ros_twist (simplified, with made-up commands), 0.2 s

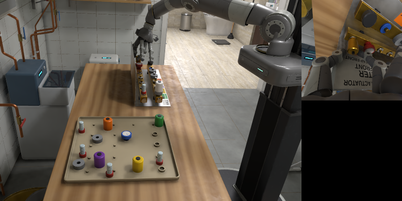R 480 -631 108, 39 12 -91, -24 97 3, 30, tips 0 -28 176, 30 125 157, 0 25 178, -30 120 161. Base. Camera 891 944 677, -28 -84 -47, -96 28 6

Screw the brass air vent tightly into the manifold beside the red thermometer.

twist: {linear: {x: -0.019, y: -0.002, z: 0.000}, angular: {x: -0.04, y: -0.02, z: 0.61}}
gripper: {position: 0.031}
thumb: {thumb_x: 0.000, thumb_y: 0.000, thumb_z: 0.000}
index: {index_x: 0.000, index_y: 0.000, index_z: 0.000}
middle: {middle_x: 0.000, middle_y: 0.007, middle_z: 0.001}
ring: {ring_x: 0.000, ring_y: 0.000, ring_z: 0.000}
cmd_vel: {linear: {x: 0.000, y: 0.000}, angular: {z: 0.00}}
